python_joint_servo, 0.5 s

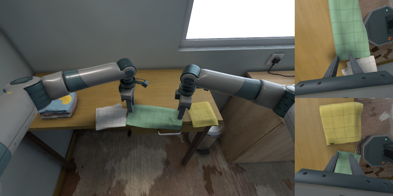R joints 65 40 -80 105 69 -89 -14, 570 -202 854, 0 -1 -100, -98 21 -1, 44. L joints 71 20 -86 88 72 -87 -32, 624 60 856, 0 0 -100, -99 16 0, 41. Torso joints 766. Base. Head -3 49. Camera 135 -5 1488, 66 -3 -75, -5 -100 0
right.servo_j([1.129, 0.691, -1.400, 1.832, 1.204, -1.548, -0.246])
right.gripper.move(0.044)
left.servo_j([1.236, 0.355, -1.500, 1.532, 1.256, -1.510, -0.554])
left.gripper.move(0.041)
torso.move(0.766)
base.move(0.000, 0.000, 0.000)
head.move(-0.050, 0.851)

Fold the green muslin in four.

right.servo_j([1.133, 0.689, -1.418, 1.818, 1.203, -1.528, -0.251])
right.gripper.move(0.031)
left.servo_j([1.227, 0.355, -1.504, 1.529, 1.248, -1.502, -0.555])
left.gripper.move(0.032)
